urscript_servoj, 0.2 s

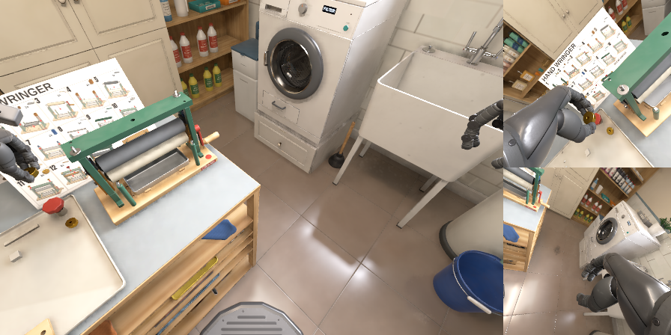R joints 96 98 -69 121 100 -76 5, 334 -397 1162, 0 0 -100, 94 34 0, 33, tips 15 23 125, 24 70 126, 6 71 126, -10 40 66, -21 39 60. L joints 28 106 -30 125 66 -63 68, 363 464 1071, 0 1 -100, -86 -50 0, 18, tips 15 -30 124, 24 -62 125, 6 -64 125, -10 -43 56, -22 -42 51. Torso joints 352. Base. Head 0 50. Camera 69 0 1439, 64 0 -77, 0 -100 0
servoj([1.6680, 1.7124, -1.2046, 2.1168, 1.7475, -1.3199, 0.0945]) # right
rq_move(168) # right
set_thumb([0.015, 0.023, 0.125]) # right
set_index([0.024, 0.070, 0.126]) # right
set_middle([0.006, 0.071, 0.126]) # right
set_ring([-0.010, 0.040, 0.066]) # right
set_little([-0.021, 0.039, 0.060]) # right
servoj([0.4850, 1.8438, -0.5226, 2.1866, 1.1475, -1.1068, 1.1893]) # left
rq_move(207) # left
set_thumb([0.015, -0.030, 0.124]) # left
set_index([0.024, -0.062, 0.125]) # left
set_middle([0.006, -0.064, 0.125]) # left
set_ring([-0.010, -0.043, 0.056]) # left
set_little([-0.022, -0.042, 0.051]) # left
set_torso([0.352])
set_base([0.000, 0.000, 0.0000])
set_head([-0.0006, 0.8733])

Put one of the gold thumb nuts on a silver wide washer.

rq_move(167) # right
set_little([-0.021, 0.039, 0.059]) # right
servoj([0.4417, 1.6655, -0.2609, 2.1526, 1.2033, -1.3191, 1.0230]) # left
rq_move(246) # left
set_thumb([0.019, -0.057, 0.114]) # left
set_index([0.022, -0.049, 0.120]) # left
set_middle([0.006, -0.052, 0.120]) # left
set_base([0.000, 0.000, 0.0001])
